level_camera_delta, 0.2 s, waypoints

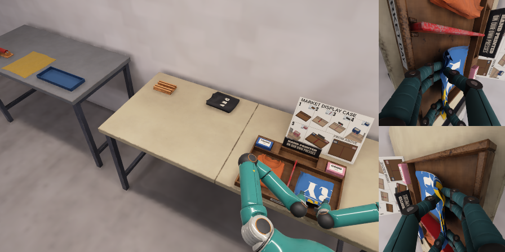R 667 1314 716, 36 68 64, -33 74 -59, 0, tips 0 -9 147, 12 6 148, -12 6 148. L 563 1315 765, 37 68 63, 34 -73 59, 0, tips 0 10 147, 12 -6 148, -12 -6 148. Base. Camera 2176, -1 71 71, 100 1 0

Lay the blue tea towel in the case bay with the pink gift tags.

R503496504500500500501t500510495i500494496m500493496 L502496504t500490496i500506497m500507497 B500500500
